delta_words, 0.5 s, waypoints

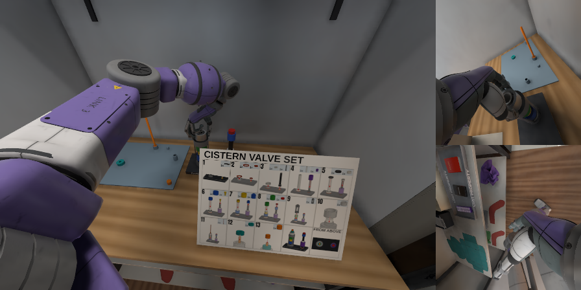R 122 664 -100, -75 12 65, 22 97 6, 96, tips 15 -12 123, 21 106 124, 4 106 125, -13 107 122. L -75 336 513, 0 100 -2, 99 0 16, 46, tips 16 -14 124, 24 -74 126, 6 -76 125, -10 -40 66. Base. Head 35 37. Camera 1341, 0 61 79, 100 0 0

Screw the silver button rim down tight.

R right 0t500500500i500500500m500500500r500500500 L away 1 cw 41 close 19t501468493i498515497m500516496r500500494
